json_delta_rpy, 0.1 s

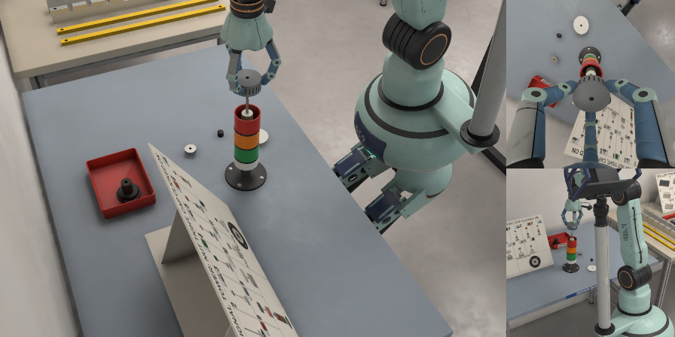R 426 53 1067, -1 2 -100, -14 99 2, 48, tips 0 -31 146, 28 16 147, -28 16 147. Base. Camera 768 804 1712, -29 -61 -74, -91 41 2

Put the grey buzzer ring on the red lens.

{"arm": {"position": {"x": -0.1, "y": -0.3, "z": -2.3}, "grip": 0.23}}
